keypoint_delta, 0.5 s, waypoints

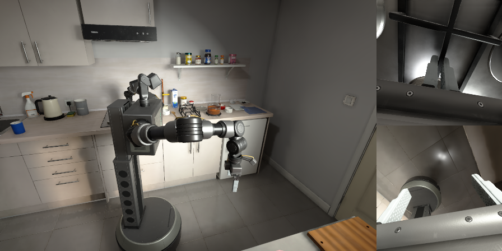R 229 620 729, 0 100 0, -2 0 -100, 110. L -631 671 1900, 0 100 0, 96 0 27, 7. Base. Camera 1618, 0 40 92, 100 -1 0

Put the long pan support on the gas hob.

R501501499499499500499499500 L500500499494501499507501503
